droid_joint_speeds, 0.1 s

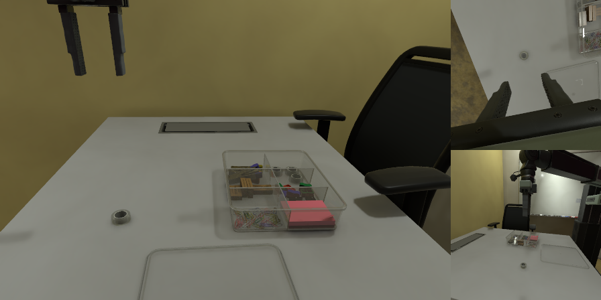R joints 50 362 0 -91 40, 609 -678 328, -1 1 -100, -100 1 1, 56. Torso joints 834. Camera 442 -151 404, -9 -91 -40, -100 9 3

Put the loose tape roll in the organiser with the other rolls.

[0.00, 0.000, 0.00, 0.00, 0.00, 0.49, 0.000]
